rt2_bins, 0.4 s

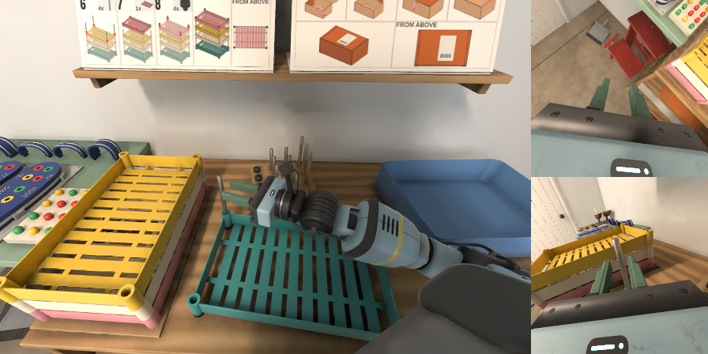R 583 -138 152, 76 65 -7, 65 -76 0, 28. L 368 494 231, 61 5 -79, 8 -100 0, 35. Base. Head -27 40. Camera 208 -38 514, 68 -35 -64, -45 -89 0

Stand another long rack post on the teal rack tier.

0 111 102 128 125 131 130 189 128 128 128 128 128 128 174 128 128 128 128 128
